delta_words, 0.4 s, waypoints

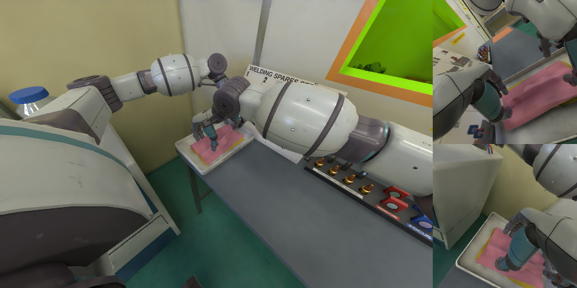R -43 409 423, 4 100 -3, -68 5 73, 71, tips 21 13 153, 30 104 155, 6 103 154. L 70 417 557, 3 100 -2, -72 3 70, 35, tips 21 -30 153, 30 -85 154, 6 -85 154. Base. Head 48 45. Camera 486, 0 71 71, 100 0 0

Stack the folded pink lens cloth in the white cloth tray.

R left 1 up 4 near 6 tipaway 2 cw 1 tipleft 2t500500500i500500500m500500500 L right 2 down 5 away 7 tipaway 2 tipleft 2 close 5t500495499i500502499m500502500 B500500500
